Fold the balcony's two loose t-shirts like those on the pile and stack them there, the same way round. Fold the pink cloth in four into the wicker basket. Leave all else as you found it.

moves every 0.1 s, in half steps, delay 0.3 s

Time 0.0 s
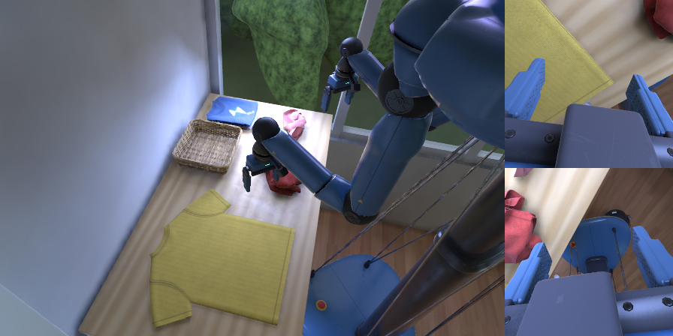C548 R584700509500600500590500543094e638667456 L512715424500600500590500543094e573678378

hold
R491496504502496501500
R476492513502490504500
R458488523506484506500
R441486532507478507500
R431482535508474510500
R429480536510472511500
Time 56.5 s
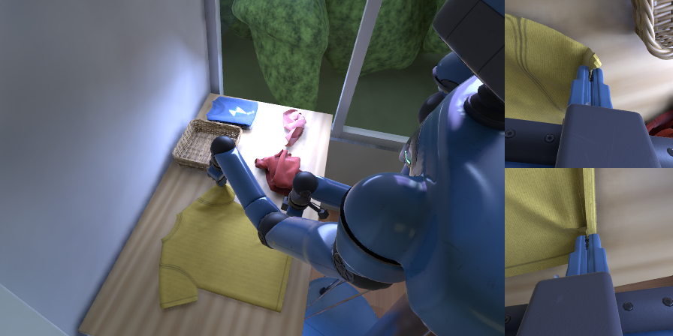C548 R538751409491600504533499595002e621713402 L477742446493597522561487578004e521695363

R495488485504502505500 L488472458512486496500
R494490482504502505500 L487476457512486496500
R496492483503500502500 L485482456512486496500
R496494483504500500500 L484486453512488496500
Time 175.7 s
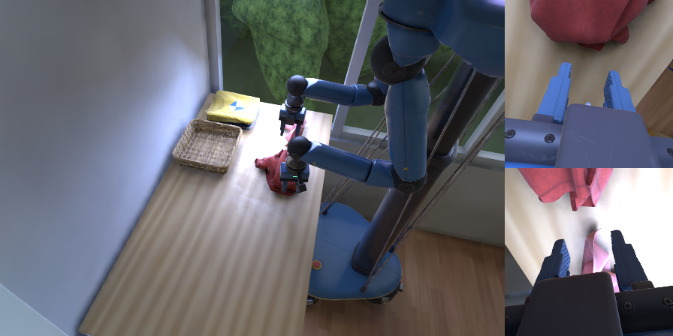C548 R543735502499600497404500528049e622688514 L541744441501600508600500494040e614681406

R499548490 L502528513500508500500
R498550492 L501530510500504500500
R499552494 L499530509499502502500
R498544496 L500524507499502502500
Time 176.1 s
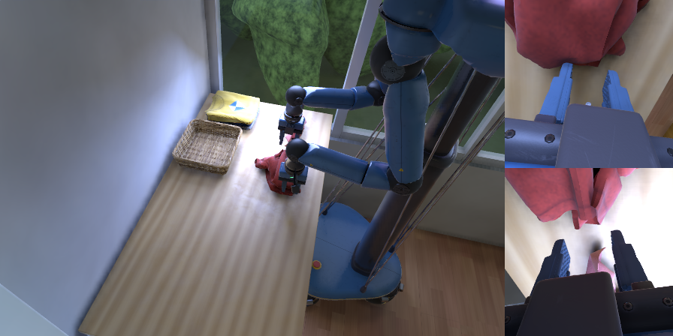C548 R543745499499600495404500528049e622688514 L541750445502600509597500478037e611682405

R499532497 L501518506500502500500
R500516500 L501510503
L499502502500500500497
L500500500
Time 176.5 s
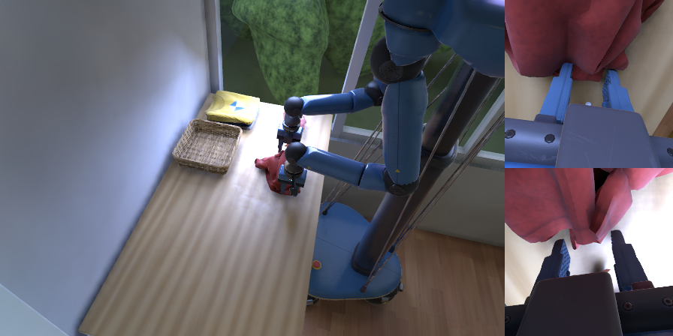C548 R542756498499600495404500528049e621688514 L541756447502600508597500475037e609682404

hold
hold
hold
hold
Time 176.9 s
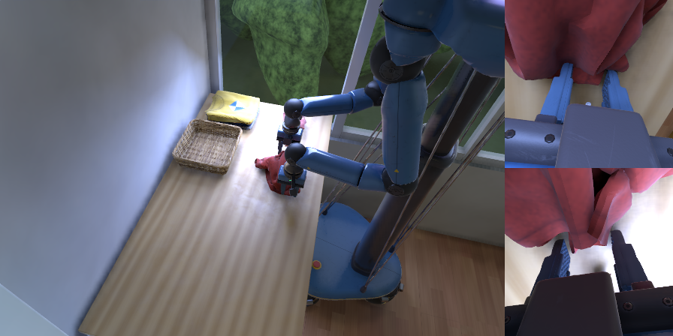C548 R542757498499600495404500528049e621688514 L541757447502600508597500475034e609683404

hold
R500502500
L500502500500500500503
R500504500
R501504498 L500502500
R501504498 L500502500
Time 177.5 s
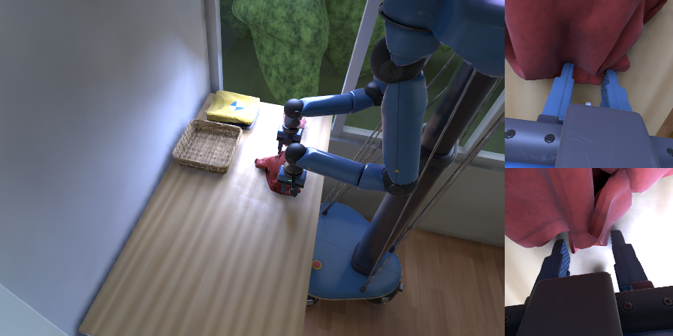C548 R542757498499600495404500528049e621688514 L541757447502600508597500475034e609683404

R500504500500500500493 L500502500500500500492
L500502500
L500504500
hold
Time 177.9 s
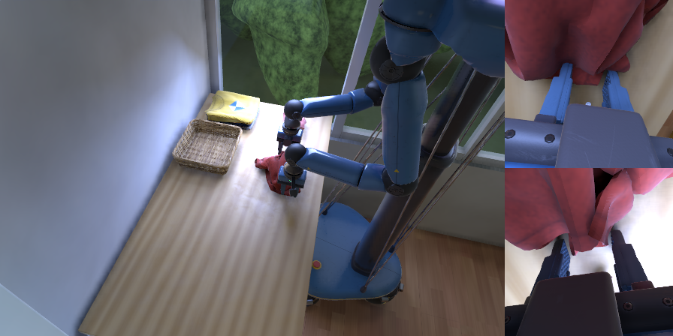C548 R542758498499600495404500528049e621688513 L541757447502600508597500475037e609683404

R500502500
R501504498
R499504497 L500504500
R500506500
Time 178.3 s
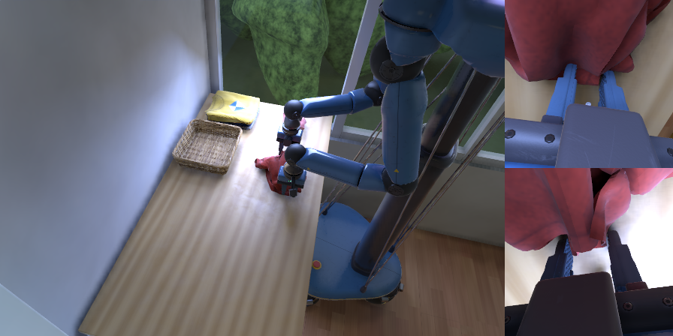C548 R542758498499600495404500528042e621688513 L541757447502600509597500475029e609683404

hold
hold
R500504500
hold
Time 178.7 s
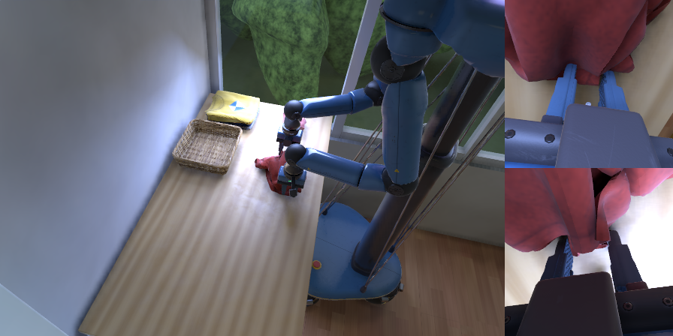C548 R542759498498600495404500528042e621688513 L541758447502600509597501475029e608683405

L501502498
hold
R500506500
L500504500
R500504500
hold
hold
hold
R500506500
hold
hold
R500504500
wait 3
R500506500
hold
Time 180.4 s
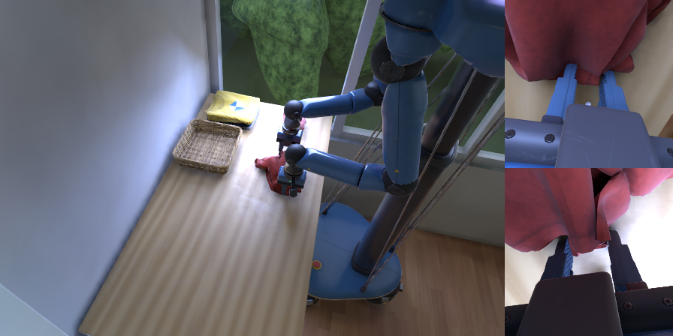C548 R542759498498600495404500528042e621688513 L541758447502600509597501475029e609683404

hold
R500504500
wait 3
R500506500
hold
hold
R500504500
hold
hold
R500506500
hold
hold
R500504500
hold
hold
R500506500
hold
hold
R500504500
R500504500500500500490 L500502500498500499495
hold
R500506500 L498504499498500499494
hold
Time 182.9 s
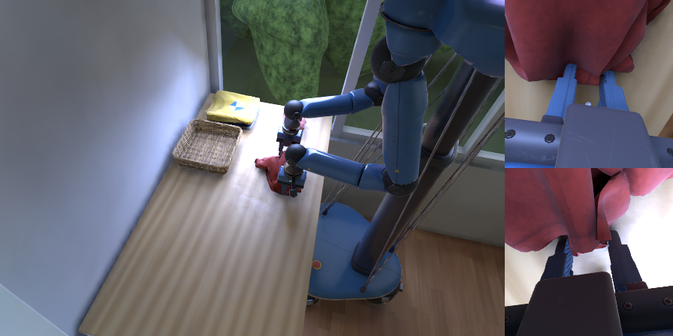C548 R542759498498600495404500528042e621688513 L541758447502600509597501475029e609683404

hold
R501504498
R501504498500500500493 L501504498500500500495
L499504497
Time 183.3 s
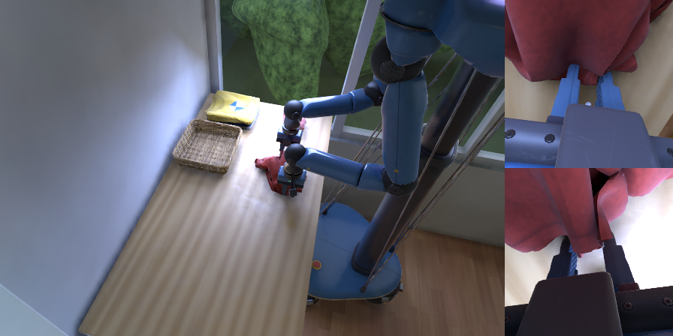C548 R542759498498600495404500529032e621688513 L541758447502600508597500475023e608683405

R500506500
hold
hold
hold
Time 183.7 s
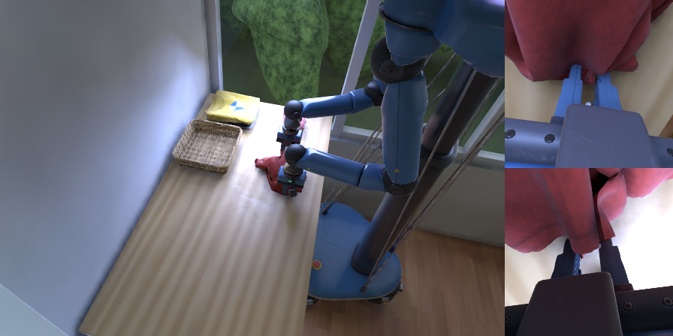C548 R542759497498600495404500529025e621688513 L541758447501600509597501475018e609683405

hold
hold
hold
hold
hold
R500504500
hold
R500506500
hold
hold
hold
hold
hold
hold
hold
hold
hold
hold
R500504500
hold
R500506500
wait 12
R500504500
hold
R500506500
hold
hold
hold
hold
hold
hold
hold
hold
R500506500500500500490 L498506499498500499494
L498504499
L499504497498500499493
L499504497498500499504
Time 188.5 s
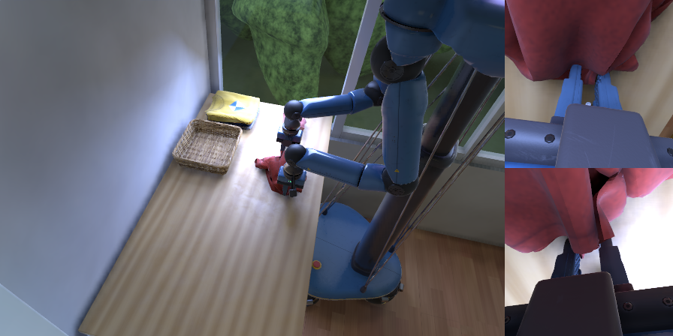C548 R542759497498600495404500529025e621688513 L541758447501600509597501475018e609683405

hold
L500504500
R501504498500500500494 L500504500500502500497
hold
